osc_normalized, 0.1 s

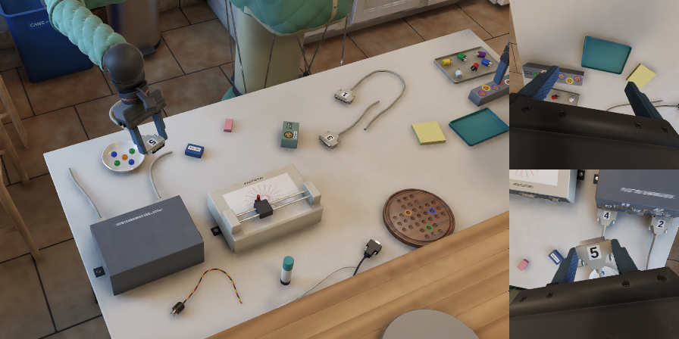R 598 -743 178, 32 13 -94, 35 -93 -1, 54. L 781 216 201, 0 0 -100, 0 -100 0, 110. Camera 1605 -1053 1283, -57 33 -75, 46 89 5

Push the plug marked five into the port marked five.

[0.031, -0.135, -0.045, 0.001, 0.000, -0.097, 0.20, 0.000, 0.000, 0.000, 0.000, 0.000, 0.000, -1.00]
